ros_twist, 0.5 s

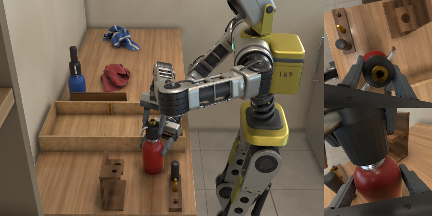R 384 175 94, 40 84 -36, 90 -43 0, 79. L 384 177 182, 14 35 -93, 92 -38 0, 52. Base. Camera 241 1470 1070, 7 -85 -52, -100 -9 0

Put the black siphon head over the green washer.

right_twist: {linear: {x: 0.000, y: 0.000, z: 0.000}, angular: {x: 0.00, y: 0.00, z: 0.00}}
right_gripper: {position: 0.070}
left_twist: {linear: {x: 0.001, y: -0.001, z: -0.004}, angular: {x: 0.00, y: 0.00, z: 0.00}}
left_gripper: {position: 0.068}
cmd_vel: {linear: {x: 0.000, y: 0.000}, angular: {z: 0.000}}
